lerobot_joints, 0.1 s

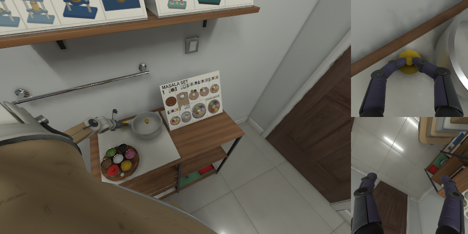R joints -13 139 18 121 -60 39 55, 303 -397 467, 0 0 -100, 0 100 0, 126, tips 0 -74 146, 0 74 147. L joints -5 39 4 56 -17 -16 138, 355 638 41, 56 29 -78, 45 -89 0, 10, tips 0 14 145, 0 -14 146. Torso joints 671. Base. Head 33 49. Camera 79 44 757, 55 36 -76, 55 -84 0
{"right_j1.pos": -12.7, "right_j2.pos": 138.8, "right_j3.pos": 17.7, "right_j4.pos": 120.6, "right_j5.pos": -60.3, "right_j6.pos": 38.6, "right_j7.pos": 54.8, "right_grip.pos": 100, "right_thumb_x.pos": 0.0, "right_thumb_y.pos": -74.4, "right_thumb_z.pos": 146.1, "right_index_x.pos": 0.0, "right_index_y.pos": 73.6, "right_index_z.pos": 146.7, "left_j1.pos": -5.2, "left_j2.pos": 39.2, "left_j3.pos": 4.4, "left_j4.pos": 56.3, "left_j5.pos": -17.0, "left_j6.pos": -16.1, "left_j7.pos": 138.3, "left_grip.pos": 8, "left_thumb_x.pos": 0.0, "left_thumb_y.pos": 13.5, "left_thumb_z.pos": 145.5, "left_index_x.pos": 0.0, "left_index_y.pos": -13.5, "left_index_z.pos": 146.2, "t1.pos": 670.6, "forward.pos": 0.0, "left.pos": 0.0, "turn_left.pos": 0.0, "pan.pos": 33.3, "tilt.pos": 49.1}

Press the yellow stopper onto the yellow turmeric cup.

{"right_j1.pos": -12.7, "right_j2.pos": 138.7, "right_j3.pos": 17.7, "right_j4.pos": 120.7, "right_j5.pos": -60.3, "right_j6.pos": 38.5, "right_j7.pos": 54.9, "right_grip.pos": 100, "right_thumb_x.pos": 0.0, "right_thumb_y.pos": -74.4, "right_thumb_z.pos": 146.1, "right_index_x.pos": 0.0, "right_index_y.pos": 73.6, "right_index_z.pos": 146.8, "left_j1.pos": -12.2, "left_j2.pos": 42.4, "left_j3.pos": 7.5, "left_j4.pos": 69.3, "left_j5.pos": -19.6, "left_j6.pos": -22.3, "left_j7.pos": 145.0, "left_grip.pos": 0, "left_thumb_x.pos": 0.0, "left_thumb_y.pos": 8.5, "left_thumb_z.pos": 143.5, "left_index_x.pos": 0.0, "left_index_y.pos": -5.5, "left_index_z.pos": 143.2, "t1.pos": 671.1, "forward.pos": 0.0, "left.pos": 0.0, "turn_left.pos": 0.0, "pan.pos": 33.2, "tilt.pos": 49.1}
